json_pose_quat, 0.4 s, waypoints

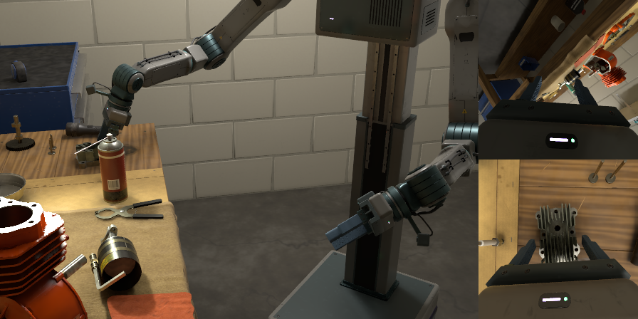R 537 -614 43, 34 -26 -91, -61 -79 0, 94. L 690 197 77, 59 -63 -50, 73 15 67, 66. Camera 1632 598 709, -76 -51 -41, -56 83 -1
{"right": {"position": [0.537, -0.614, 0.043], "rotation": [0.069, 0.923, -0.317, 0.206], "gripper": 0.094}, "left": {"position": [0.690, 0.197, 0.077], "rotation": [0.499, 0.653, 0.569, 0.018], "gripper": 0.066}}

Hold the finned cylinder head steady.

{"right": {"position": [0.542, -0.617, 0.030], "rotation": [0.072, 0.923, -0.316, 0.205], "gripper": 0.054}, "left": {"position": [0.691, 0.197, 0.077], "rotation": [0.499, 0.653, 0.569, 0.019]}}
